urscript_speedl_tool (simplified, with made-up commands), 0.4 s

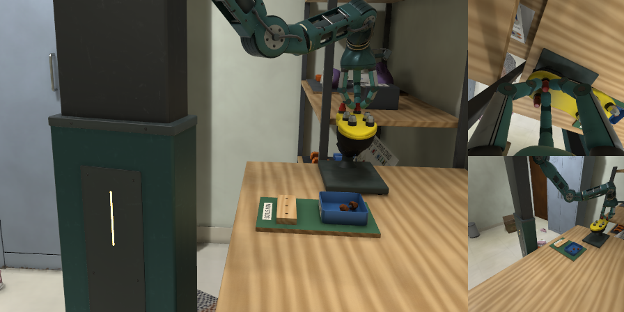R 338 193 1325, 9 100 4, -18 6 -98, 16, tips 0 -17 153, 13 7 152, -14 8 152. Base. Camera 1207, 0 25 97, 100 -1 0

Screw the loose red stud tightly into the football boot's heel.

speedl(in_tool([0.001, 0.000, 0.001, 0.01, 0.00, -1.98]), a=5)
rq_move(223)
set_thumb([0.000, -0.004, 0.000])
set_index([0.004, 0.002, 0.000])
set_middle([-0.002, 0.003, 0.003])
set_base([0.000, 0.000, 0.000])
